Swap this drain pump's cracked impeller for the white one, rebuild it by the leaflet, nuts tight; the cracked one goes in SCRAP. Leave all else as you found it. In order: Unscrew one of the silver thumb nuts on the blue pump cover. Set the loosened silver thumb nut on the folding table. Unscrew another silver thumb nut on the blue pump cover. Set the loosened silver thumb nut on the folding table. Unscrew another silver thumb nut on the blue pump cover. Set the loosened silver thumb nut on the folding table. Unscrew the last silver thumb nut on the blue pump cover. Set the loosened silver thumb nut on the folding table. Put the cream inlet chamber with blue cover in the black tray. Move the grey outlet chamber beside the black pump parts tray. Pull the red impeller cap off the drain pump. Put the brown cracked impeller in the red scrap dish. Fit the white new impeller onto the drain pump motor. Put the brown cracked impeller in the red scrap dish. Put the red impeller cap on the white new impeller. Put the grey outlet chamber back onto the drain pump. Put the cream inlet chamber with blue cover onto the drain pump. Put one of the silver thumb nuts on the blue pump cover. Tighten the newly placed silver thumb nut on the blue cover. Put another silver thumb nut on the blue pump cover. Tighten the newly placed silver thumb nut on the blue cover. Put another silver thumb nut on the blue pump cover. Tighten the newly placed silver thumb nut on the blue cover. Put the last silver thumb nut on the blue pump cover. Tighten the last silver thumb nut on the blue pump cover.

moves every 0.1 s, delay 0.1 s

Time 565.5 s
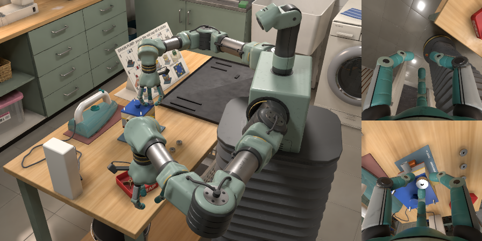C535 R471722611500600500526500403033t500476646i522513646m479512646e532666648 L479705453500600500452500587037t500527646i523487646m477487646e519655396

R501498500501419500500
R502499500500419500500
R502499500500418500500
R502499501500418500500
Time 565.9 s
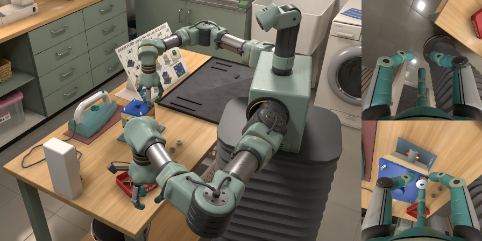C535 R471722611500600501590500456034t500476646i522513646m479512646e531661648 L479705453500600500452500587037t500527646i523487646m477487646e519655396

R502499501500418500500
R501498501500418500500
R501499501500418500500
R501498501500418500500
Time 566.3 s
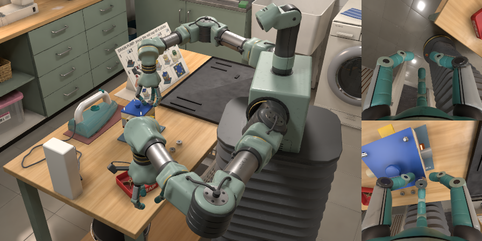C535 R471722611500600500591500541034t500476646i522513646m479512646e532656647 L479705453500600500452500587037t500527646i523487646m477487646e519655396

R502499501501419500500
R502498501501419500500
R502499501500418500500
R501498501500418500500
